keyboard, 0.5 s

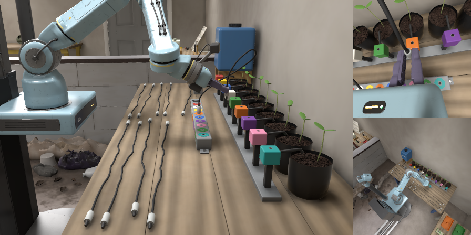R 136 204 878, 88 48 -1, -1 -1 -100, 11. Base. Camera 359, 0 31 95, 100 1 0

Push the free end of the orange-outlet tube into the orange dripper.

> d45 f16 s3 x11
